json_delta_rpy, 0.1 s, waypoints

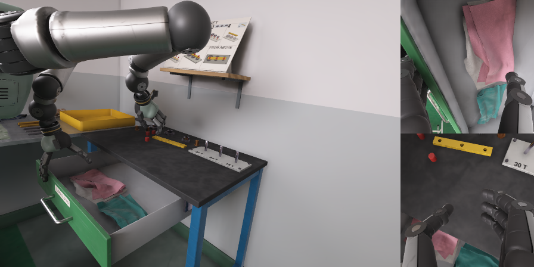R 517 -221 934, 58 16 -80, 26 -97 -1, 45, tips 0 -32 145, 23 31 146, 0 31 147, -23 30 147. L 266 -29 770, 23 -11 -97, 86 -44 26, 126, tips 0 76 145, 23 -83 142, 0 -78 145, -23 -74 147. Base. Camera -159 -790 1153, 87 43 -25, 47 -88 11

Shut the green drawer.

{"right": {"position": {"x": 0.0, "y": -0.7, "z": -0.9}, "rotation": {"roll": -0.1, "pitch": -0.2, "yaw": -0.5}, "grip": 0.36, "thumb": {"thumb_x": 0.0, "thumb_y": 0.1, "thumb_z": -0.3}, "index": {"index_x": 0.0, "index_y": 0.3, "index_z": -0.2}, "middle": {"middle_x": 0.0, "middle_y": 0.3, "middle_z": -0.1}, "ring": {"ring_x": 0.0, "ring_y": -0.2, "ring_z": 0.0}}, "left": {"position": {"x": 11.9, "y": -2.6, "z": 0.5}, "rotation": {"roll": -1.1, "pitch": -2.4, "yaw": -0.6}, "grip": 0.96, "thumb": {"thumb_x": 0.0, "thumb_y": -0.6, "thumb_z": -0.3}, "index": {"index_x": 0.0, "index_y": 17.2, "index_z": 7.7}, "middle": {"middle_x": 0.0, "middle_y": 6.6, "middle_z": 2.8}, "ring": {"ring_x": 0.0, "ring_y": 0.7, "ring_z": -0.8}}, "base": {"forward": 0.2, "left": -0.4, "turn_left": 0.0}}
